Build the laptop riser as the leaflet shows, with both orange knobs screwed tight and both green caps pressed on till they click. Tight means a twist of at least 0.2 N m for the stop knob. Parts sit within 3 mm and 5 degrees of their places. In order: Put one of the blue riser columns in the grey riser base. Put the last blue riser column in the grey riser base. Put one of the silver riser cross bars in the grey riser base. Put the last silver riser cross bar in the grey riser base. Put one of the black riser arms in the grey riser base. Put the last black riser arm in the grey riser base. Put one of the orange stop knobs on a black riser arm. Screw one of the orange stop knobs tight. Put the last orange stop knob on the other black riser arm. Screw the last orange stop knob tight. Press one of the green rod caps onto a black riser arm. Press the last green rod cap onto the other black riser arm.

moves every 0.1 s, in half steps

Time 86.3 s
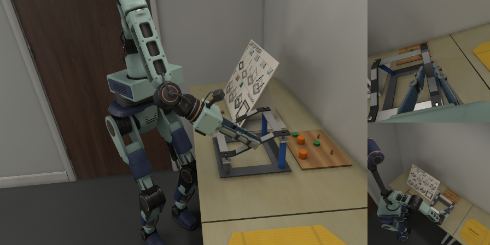C527 R536610426581559500501499400025e457496471

R500512500
R500512500
R500512500
R500514500
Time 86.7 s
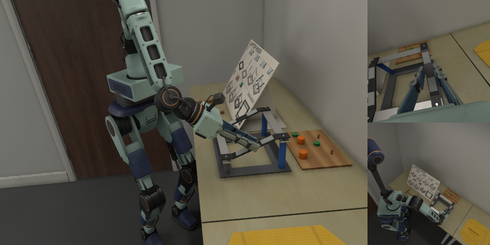C527 R536613426581559500501499400025e457498469

R500512500
hold
hold
R498502501500500500515
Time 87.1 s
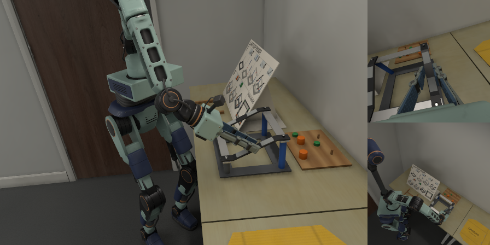C527 R536614426581559500501499400025e457499469

hold
hold
hold
hold
hold
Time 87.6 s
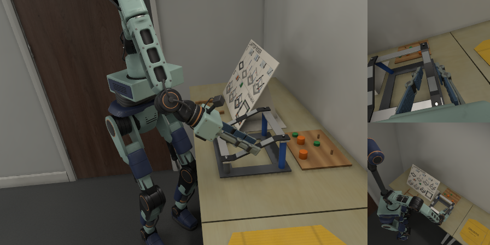C527 R536614426581559500501499400040e457499469

R490478501
R483454499499504502500
R490440501500518506500
R506442505502530512500
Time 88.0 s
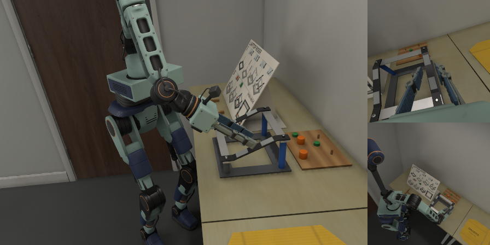C527 R533608426580560497498499400040e456492474

R521454506505538515500
R528468504507544517500
R533482505510550518500
R533490507512552517500
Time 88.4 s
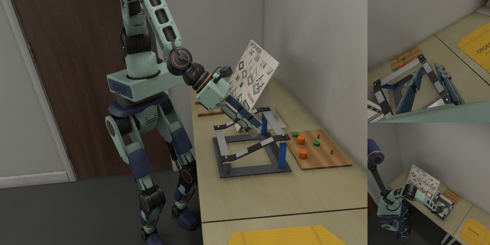C527 R538599426569569477468501405040e462480488

R534498508513552517500
R535502506513552517500
R538502507515554516500
R538500509515554516500
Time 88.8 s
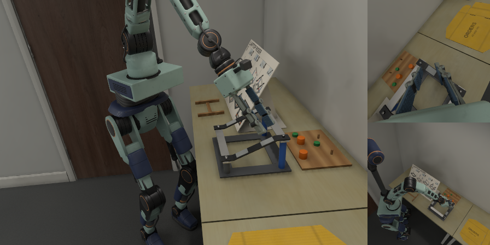C527 R547598428545580461430504428040e472477496

R538500507515556514500
R540500509517558514500e562524506
R545500509522562510500e563536495
R547502511525568507500e564548485
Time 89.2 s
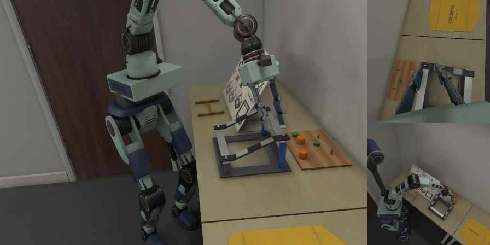C527 R556598430519589459406504466040e484482497

R550502512528572504500
R555502515532576501500
R555502517533578498500
R557508514532580496504
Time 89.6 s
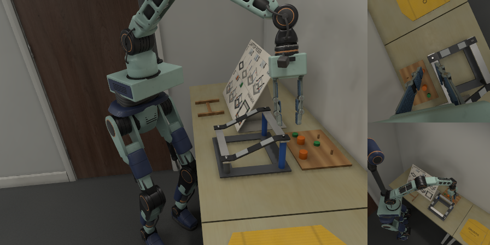C527 R567598433499597476403504523040e498497491

R558528512529580493500
R555554510526574490504
R542572506520556490500
R526576503510538491500
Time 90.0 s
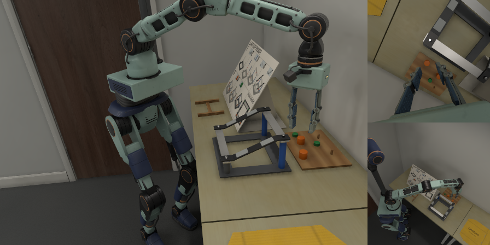C527 R578608436497600498428500569046e509519485

R515564500504520493500
R506548500
R501526498
R499508498
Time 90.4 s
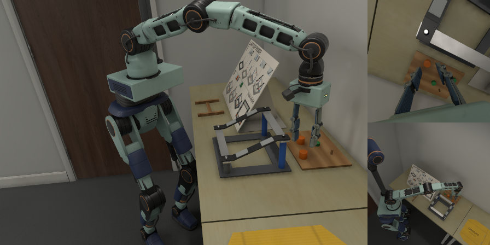C527 R580619436500600500434500576046e510526484

hold
hold
R499500498
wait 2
R499500498
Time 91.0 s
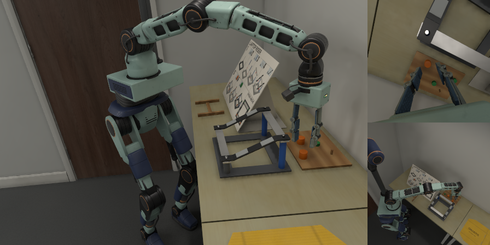C527 R580619436501600500434501575046e510525484

hold
hold
hold
R499518498498502501495
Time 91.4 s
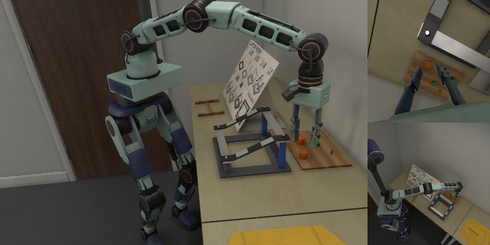C527 R580619435501600500434501575046e510525484

R501534496498502501494
R501540496
R501532498
R500530500
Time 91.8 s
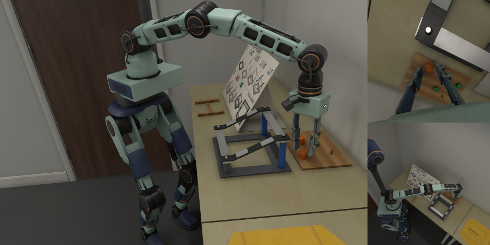C527 R580626435500600499435501576040e511530483

R500526500
R500516500
hold
hold
R502500499500500500460
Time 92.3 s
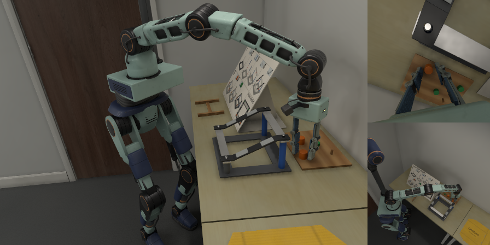C527 R580630435500600499435501576040e511532483

hold
R500500500
hold
hold
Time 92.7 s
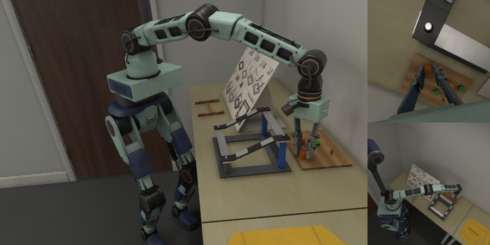C527 R580630435500600499435501576024e512532483

hold
hold
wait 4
R501500502
hold
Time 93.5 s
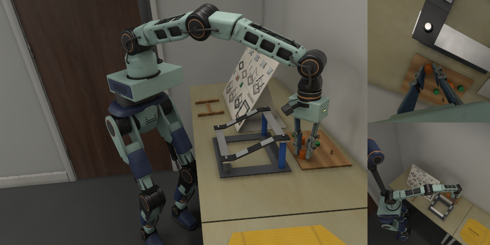C527 R580630435500600499435501576024e512532483

hold
hold
R500478500
R500454500
R498436501
